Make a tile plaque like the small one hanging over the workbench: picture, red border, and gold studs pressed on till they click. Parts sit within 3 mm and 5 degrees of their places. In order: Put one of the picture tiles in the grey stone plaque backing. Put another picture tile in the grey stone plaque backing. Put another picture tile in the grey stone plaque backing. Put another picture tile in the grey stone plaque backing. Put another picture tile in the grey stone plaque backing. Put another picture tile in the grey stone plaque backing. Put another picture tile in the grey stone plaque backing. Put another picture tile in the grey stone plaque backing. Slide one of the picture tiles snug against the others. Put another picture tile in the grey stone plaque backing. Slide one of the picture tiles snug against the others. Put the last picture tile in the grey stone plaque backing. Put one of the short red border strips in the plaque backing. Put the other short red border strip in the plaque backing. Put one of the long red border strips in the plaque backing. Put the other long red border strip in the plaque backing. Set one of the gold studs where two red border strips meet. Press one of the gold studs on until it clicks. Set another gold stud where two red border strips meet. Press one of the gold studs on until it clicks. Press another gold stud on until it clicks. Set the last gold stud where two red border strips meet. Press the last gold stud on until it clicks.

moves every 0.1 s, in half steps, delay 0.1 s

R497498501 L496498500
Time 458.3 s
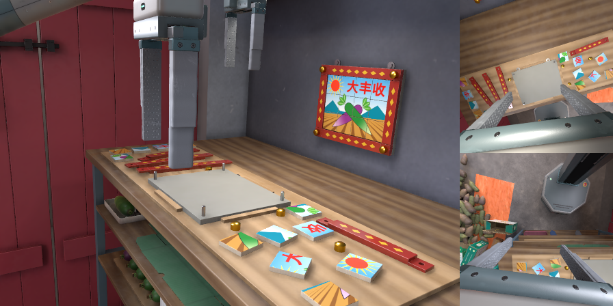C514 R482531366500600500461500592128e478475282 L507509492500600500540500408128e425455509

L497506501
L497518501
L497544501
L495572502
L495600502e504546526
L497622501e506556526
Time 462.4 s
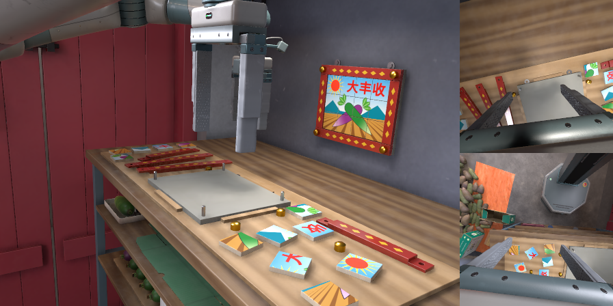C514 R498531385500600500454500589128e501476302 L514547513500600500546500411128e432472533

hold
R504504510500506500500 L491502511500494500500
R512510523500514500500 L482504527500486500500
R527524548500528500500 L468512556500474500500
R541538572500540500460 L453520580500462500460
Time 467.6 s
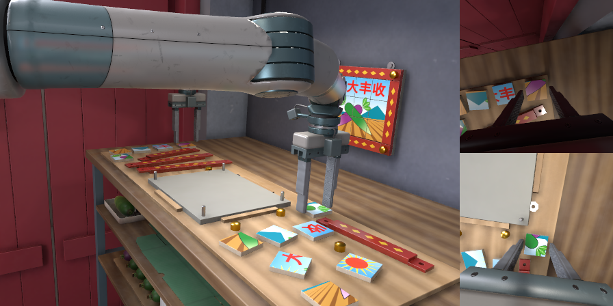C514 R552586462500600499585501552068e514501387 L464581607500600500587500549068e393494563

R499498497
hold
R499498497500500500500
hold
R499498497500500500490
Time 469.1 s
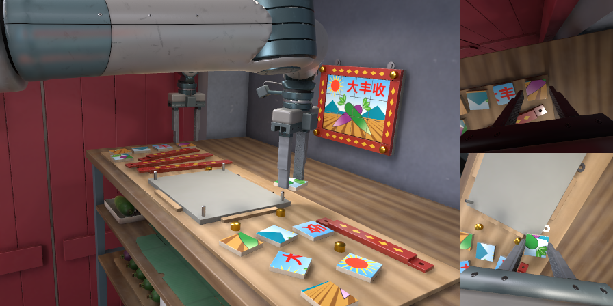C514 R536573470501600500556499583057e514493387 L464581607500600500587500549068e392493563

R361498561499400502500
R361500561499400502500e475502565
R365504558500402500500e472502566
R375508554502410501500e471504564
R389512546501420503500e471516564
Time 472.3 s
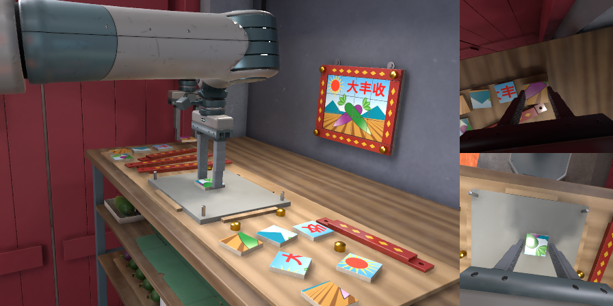C514 R491580491500600500448500586068e506496407 L464576604500600500589500545057e390488563

R532454440500534500500 L513482373500542500500e477472503
R548472412500550500497 L518490355500550500500e485476500
R564486384500566500500 L518496345499554502500e500478496
R574494366500576500500 L517498342497554501500e511484494
R578498357500580500500 L517498342497554501500
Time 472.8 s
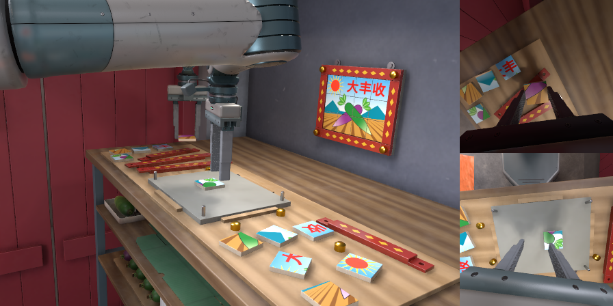C514 R499572476500600500474500597065e512491393 L467573579500600501599500516057e385483564

R579500355500582500500 L516498344497554501500
R577502354499582502500e522496362 L517498342497554501500
R578506357499582502500e513498362 L519498343498554499500
R572512365499576502500e505500376 L519498343498554499500e560486476
R563516383500568500500 L518498345498554499500e570484469
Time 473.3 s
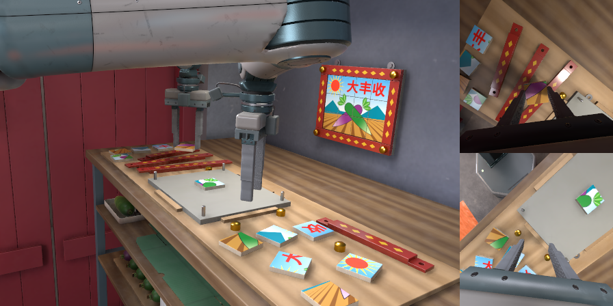C514 R518573441500600501543500590065e518489354 L471573540500600500595500470057e394479560

R546522413498550499500 L516496344499554502500
R531528442498532499500 L516498344499554502500
R515532469498516499500 L518502345498554499500
R505530487 L516506348498552499500e592498446
R499520497 L514508358498550499500e590500442
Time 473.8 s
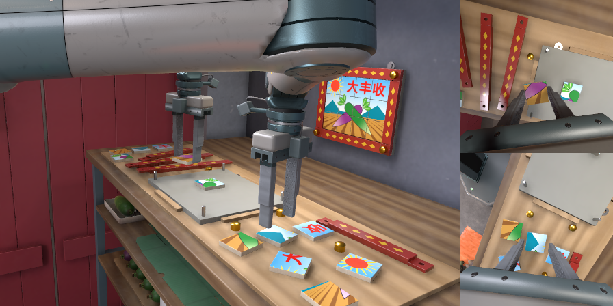C514 R527578426500600500568500574065e518492343 L475573509500600501577501437057e408477553

L513510377498544499500e583504442
L509510408498532499500
L506508440498520499500
L501504468498510499500
hold
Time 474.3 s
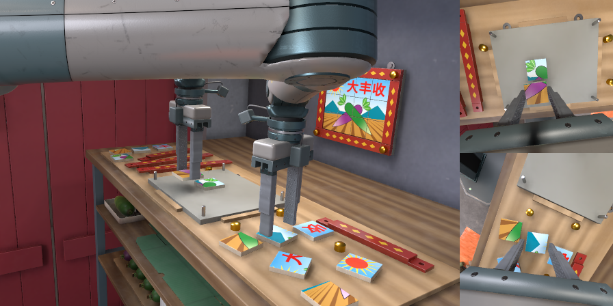C514 R527581426500600500568500573065e518493343 L478575483500600500554500416057e425477541

L497500497500502500500
hold
hold
hold
hold
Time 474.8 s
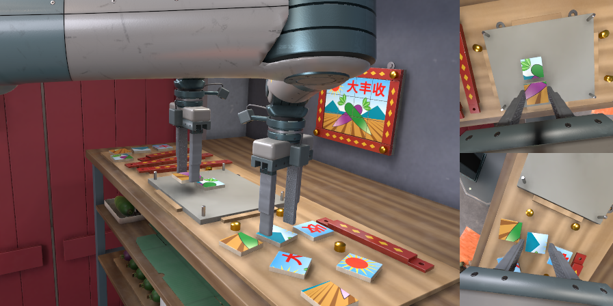C514 R527581426500600500568500573065e518493343 L478576482500600500553500415057e425477541

R497498501 L497498503
R497498503
L497498503
hold
hold
hold
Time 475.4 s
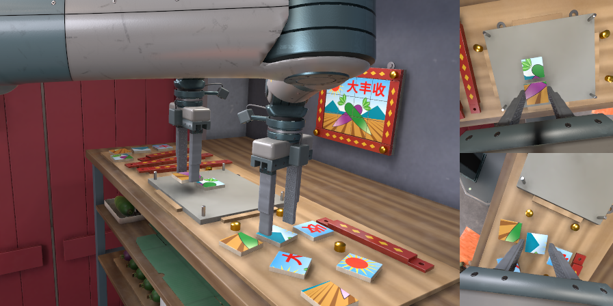C514 R527581426500600500568500573065e518493344 L478576483500600500553500415057e425477541

L500514500
L500528500
L500536500
R500500500 L501528503
R498508499 L501518503
R496518498 L503510503
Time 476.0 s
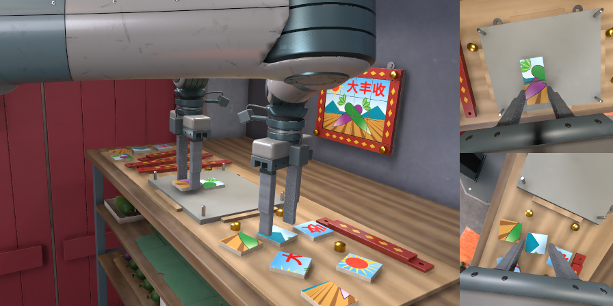C514 R527581426500600500568500573065e518493344 L478582483500600500553500415057e426481541

R496522498 L502504501
R498520499 L500500500500500500511
hold
hold
hold
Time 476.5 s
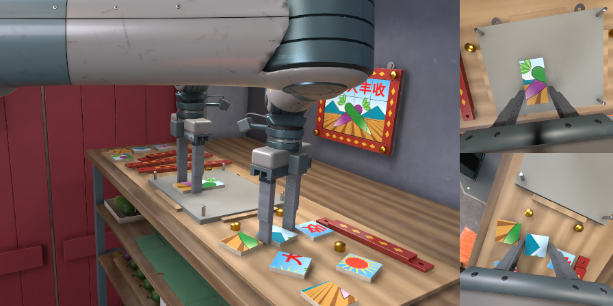C514 R527586426500600500568500573065e518496344 L479583483500600500553500415068e426482541

R496498498500500500485
hold
R498498499
hold
L498496499
R498498499500500500490 L498484499
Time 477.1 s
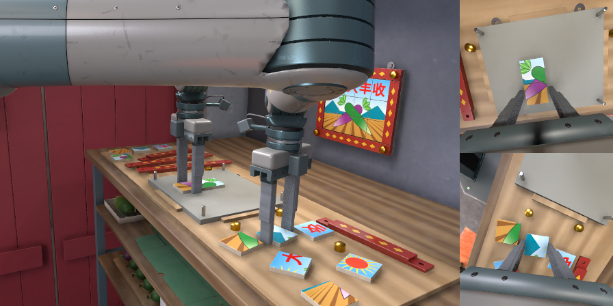C514 R527586426500600500568500573057e518496344 L478583483500600500553500415068e426482541

R497496501 L497470501500498500500
R498480499 L490454509500492500500
R497462503 L478446521500486500500e466464518
R490440513 L458454547500472500500e445466533
R479432528500502500500 L438470569500456500500
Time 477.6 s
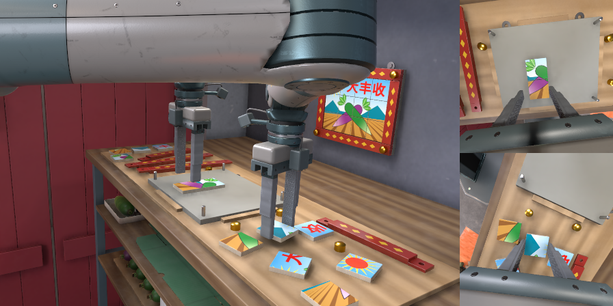C514 R526581426500600500568500573057e518493344 L476574487500600500560500420068e420476544

R464442559500506500500 L420488592500442500500
R448464587500510500500 L408496604500434500500
R433484617500512500500e499488619 L402498613500430500500e371502565
R422494632500512500500 L401498615500428500500
R417496641500514500500 L400498614500428500500
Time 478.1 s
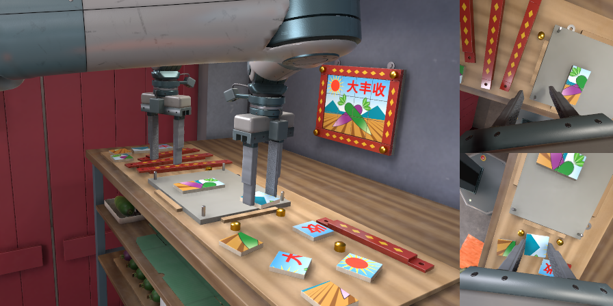C514 R515573447500600500573500568057e518488363 L456572510501600500591499458068e393475559

R416498642501514498500 L400498612501428503500
R416498642503514499500 L403498611501430503500e354540538
R417498641503514499500 L403498611501430503500e353552529
R417500641502514501500 L400502612502428501500e351550517
R417504639502514501500 L401506610502428501500e361546506
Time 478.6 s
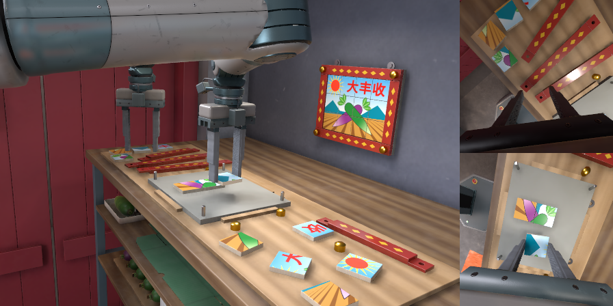C514 R497573479500600499580501560057e510489397 L435573536500600499599500513068e358484568

R422508628503512499500 L411512601502434501500
R434510611503512499500 L424514587502444501500e400550495
R452510582 L443514563502458501500
R469508552503506499500 L461510542502472501500
R485504526 L481504520502486501500
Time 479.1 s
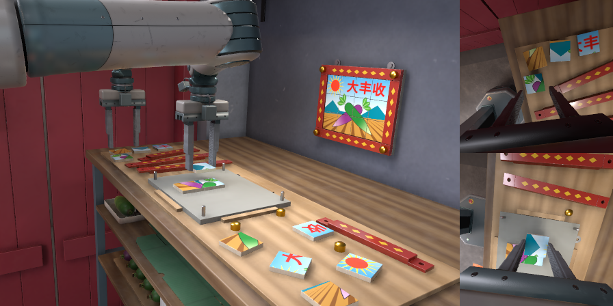C514 R483575503500600499585500553057e497493420 L419576555500600500586500551068e336493567

hold
hold
hold
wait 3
R500498494 L500496496
L500496494
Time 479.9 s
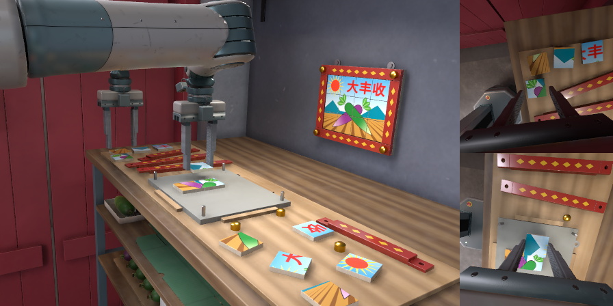C514 R483576504500600500585500553057e497493421 L418576556500600500585500553068e335494567

hold
hold
hold
R499512497 L498516499
R499526497 L497536501500502500500
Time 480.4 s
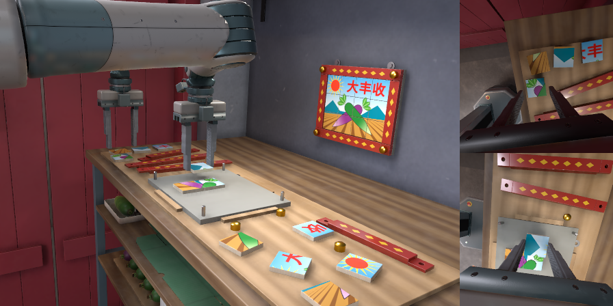C514 R483576504500600500585500553057e497494421 L418577555500600500585500553068e335494567

R499534497 L497546501
R500528496 L498542499
R500518494 L499528497
R501510492 L499516497
hold
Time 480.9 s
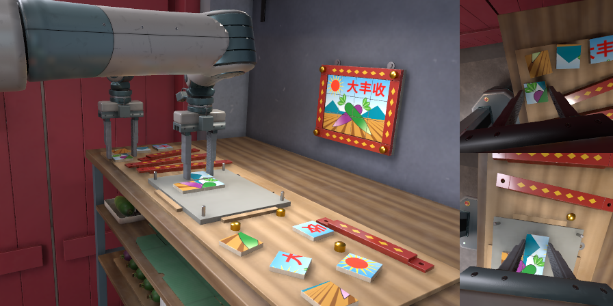C514 R483582503500600500585500553057e497497420 L418585556500600500585500552068e337496567

R500500496500500500511 L499500497500500500482
hold
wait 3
L499498497500500500490
R499494497 L499496497
R499484497 L499480497
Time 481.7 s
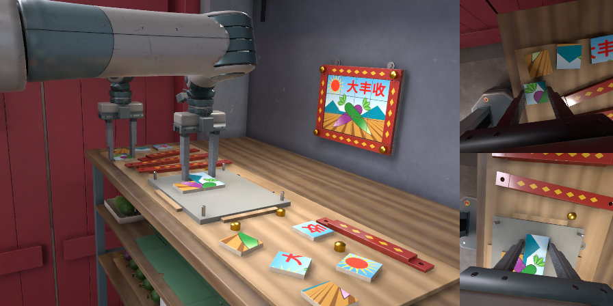C514 R483583503500600500585500553068e497498420 L418586556500600500585500552057e337496567

R502468496 L500462496500502500500
R506452485500498500500 L507440488500510500500
R511444468500496500500 L520432478500522500500
R526454439500490500500 L541444459500544500500e550466506
R540472411500486500500e548474423 L563464440500566500500
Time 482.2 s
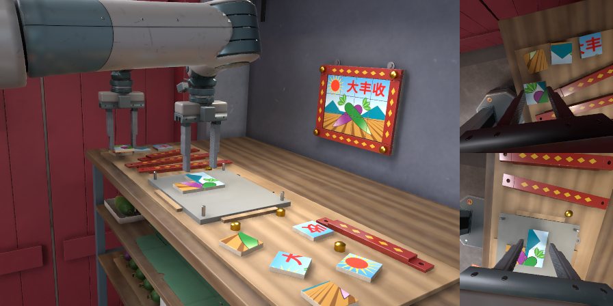C514 R485574499501600500584499555068e500492415 L421575553500600500591500541057e339493567

R554488382499480502500e559482397 L579482421500588500500
R561494365499478502500e562484374 L593492409500602500500
R563498355499476502500 L598496402500610500500
R562498353500476500500 L599498401500610500500
R562498353498474499500 L599498401498610499500
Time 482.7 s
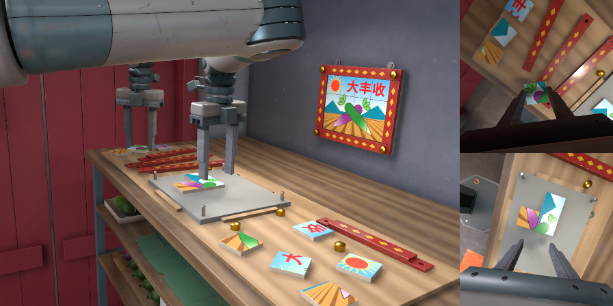C514 R498572470500600501573499568068e513488387 L441573533499600500594501466057e367485567

R562498353498476499500 L598498402498612499500e642488473
R564498353497476501500 L600498403499612497500e639488465
R564498353499476502500 L600498403499612497500e638492456
R564498353499476502500 L600498401501612498500e634496450
R564500353498476499500 L600498401500612500500e630502444
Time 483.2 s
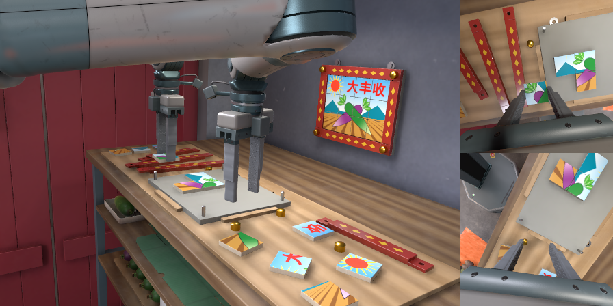C514 R513572437500600501559499581068e518488353 L464573512499600500534500406057e398482559

R564504353498476499500 L600498401501612498500e627506436
R563508357498476499500 L598498402498610499500e621508430
R556510367497478501500 L597500404499610497500
R549514384498480499500 L596504406499610497500
R537522413498484499500 L589510414499602497500
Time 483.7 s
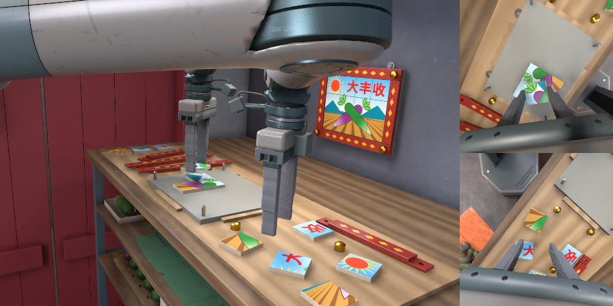C514 R525574409500600501545500590068e515490328 L484573492499600500459500409057e420483547

R524528443498490499500 L578512424499590497500
R510532472 L558510444501568498500e561520443
R502530490 L537508464501546498500e541512459
R498520499 L518504484
L505500493498508499500
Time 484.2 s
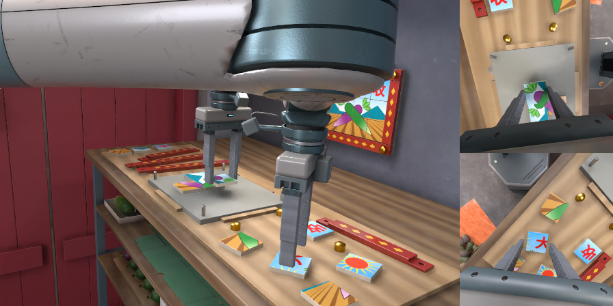C514 R530581399500600500539500592068e512495318 L499576478499600500415500447057e437488532

hold
hold
L497498501
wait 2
R497496503 L497498503
R496496505 L494498504
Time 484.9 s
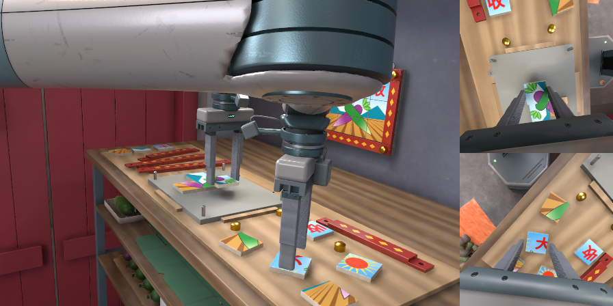C514 R530581399500600500539500592068e512495318 L499576477499600500415499447057e437488532

hold
hold
L497498501
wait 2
L498514499
R497500501 L498528499501502498500
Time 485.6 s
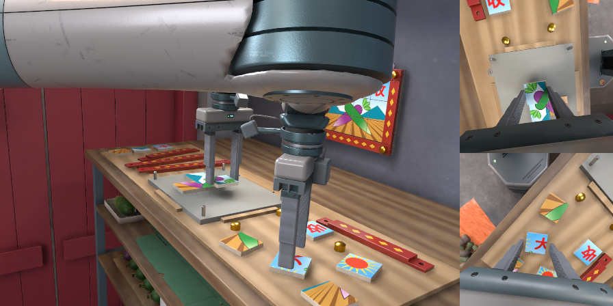C514 R529581399500600500539500592068e512495318 L499577478500600500415499447057e437488532

R497508501500498500500 L498534499
R497518501e503504508 L497528501
R496522500 L495518502
R497518501 L496508505
R498510499 L496502505
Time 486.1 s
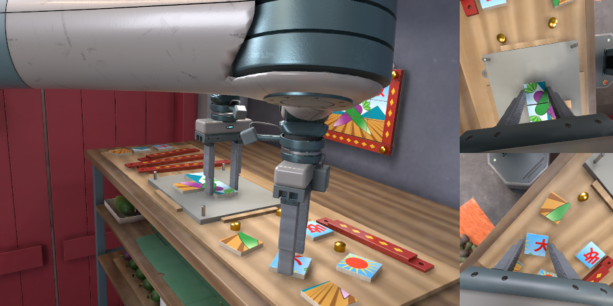C514 R529585399500600500538500592068e512496319 L499583478500600500415500448057e437492532

R498504499500500500482 L497500503500500500511
hold
R497498501 L497500501
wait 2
R497498501500500500490
R497496501 L497496501
R497480501 L497484501
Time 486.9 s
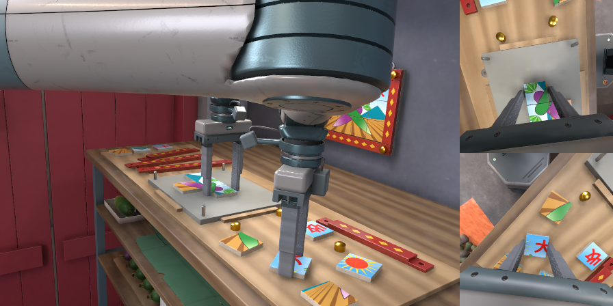C514 R529586399500600500538500592057e512496319 L498583478500600500415500448068e437492533

R497462503500502500500 L497468503
R494440515501508498500 L493452512500494500500
R489432532500520500500 L483444530500488500500e477466518
R479444565500540500500 L468456560500476500500e458472539
R472462597500560500500 L455472590500466500500e437478556
